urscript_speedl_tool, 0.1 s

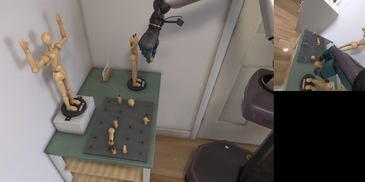R 60 478 758, 1 99 14, -53 12 -84, 14, tips 16 26 124, 15 65 126, 6 45 63, -10 43 56, -22 41 51. Camera 745, -1 67 74, 100 1 0

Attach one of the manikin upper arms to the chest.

speedl(in_tool([-0.132, -0.131, -0.104, 0.05, 0.04, 0.70]), a=5)
rq_move(255)
set_thumb([0.000, 0.000, 0.000])
set_index([0.000, 0.000, 0.000])
set_middle([0.000, 0.000, 0.000])
set_ring([0.000, 0.000, 0.000])
set_little([0.000, 0.000, 0.000])
